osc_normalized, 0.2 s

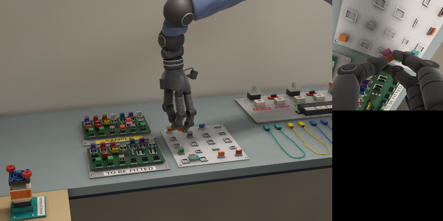R 781 -97 78, -12 5 -99, -90 42 13, 0, tips 0 -11 175, 15 17 179, -15 -2 173. Base. Camera 6 1235 774, 48 -78 -39, -85 -52 -1

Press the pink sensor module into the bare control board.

[0.054, 0.086, -0.001, 0.015, 0.012, -0.534, 1.00, 0.000, 0.000, 0.000, 0.000, -0.006, -0.008, 0.000, 0.000, 0.000, 0.000, 0.000, 0.000]
